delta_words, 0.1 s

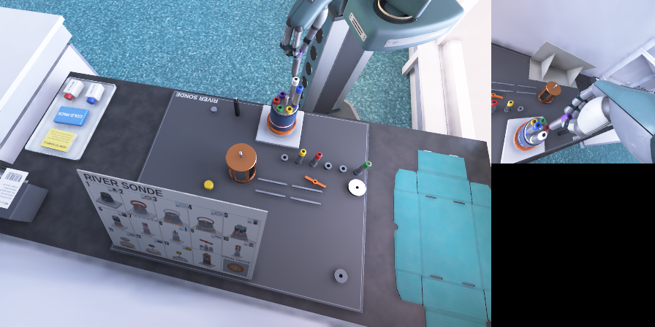R 112 397 429, 0 100 -1, -81 0 -59, 9, tips 16 34 124, 24 58 125, 6 58 125. Base. Camera 732, -2 93 36, 100 2 0

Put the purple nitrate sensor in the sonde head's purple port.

R left 14 down 11 away 16 cw 3 close 9t502515495i498491497m499492496 B500500500
